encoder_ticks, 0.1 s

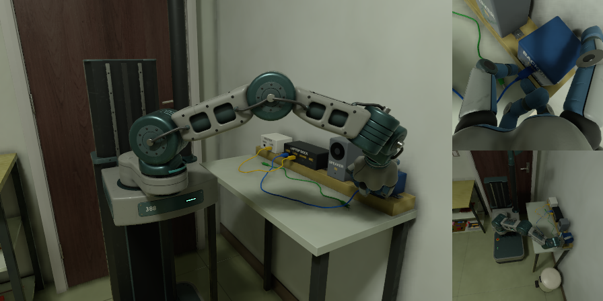R joints -4 -48 62 57 -51 37 85, 375 569 62, -40 49 -77, 92 22 -33, 13, tips 0 -38 156, 118 0 143, 0 -6 145, 24 0 98. Torso joints 552. Base. Camera 893 -165 421, -85 44 -28, 46 89 -1
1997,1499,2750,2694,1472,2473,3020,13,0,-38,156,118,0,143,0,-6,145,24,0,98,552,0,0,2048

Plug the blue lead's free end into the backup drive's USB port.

2000,1492,2748,2698,1475,2471,3019,15,0,-50,157,118,0,143,0,-17,136,24,0,98,552,0,0,2047
